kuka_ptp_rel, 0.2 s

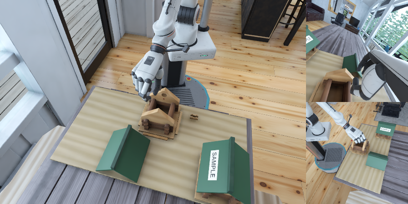R joints 28 5 124 -72 3 84, 602 -268 201, 26 -1 -97, 74 -64 21, 13, tips 24 42 155, 25 91 156, 9 62 105, -14 57 94, -30 55 85. Torso joints 473. Base. Camera 1177 -322 872, -63 7 -77, 10 99 0

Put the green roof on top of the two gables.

PTP_REL {A1 0.51, A2 0.71, A3 -0.85, A4 -2.05, A5 -1.50, A6 0.17}
GRIP(12.7)
